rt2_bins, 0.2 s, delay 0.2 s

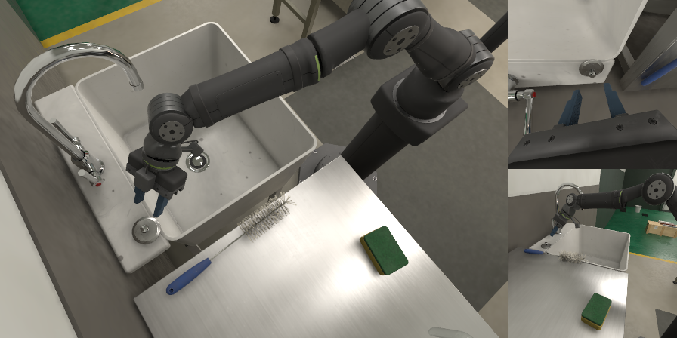R 859 -132 956, 53 21 -82, -36 93 0, 43. Camera 804 109 1594, -27 -26 -93, -81 58 7

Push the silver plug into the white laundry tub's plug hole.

0 135 131 117 128 128 128 155
